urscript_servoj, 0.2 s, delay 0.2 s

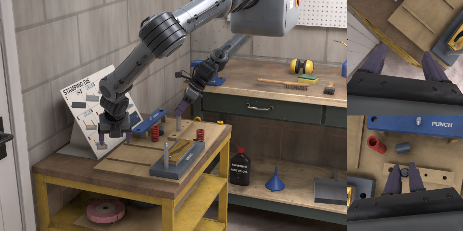R joints 22 53 -78 110 -3 -46 -111, 389 -179 954, 51 18 -84, 32 -95 0, 19. L joints 49 75 -92 103 -24 5 -130, 411 329 1020, 30 -49 -82, -85 -52 0, 76. Torso joints 671. Base. Camera -415 1792 1710, 36 -87 -34, -92 -38 -1
servoj([0.3884, 0.9188, -1.3545, 1.9124, -0.0490, -0.8068, -1.9402]) # right
rq_move(202) # right
servoj([0.8627, 1.3140, -1.6017, 1.7938, -0.4158, 0.0802, -2.2749]) # left
rq_move(50) # left
set_torso([0.671])
set_base([0.000, 0.000, 0.0000])

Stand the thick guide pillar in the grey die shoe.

servoj([0.3989, 0.9526, -1.3275, 1.9836, -0.1087, -0.8437, -1.8973]) # right
rq_move(254) # right
set_base([0.000, 0.000, 0.0001])
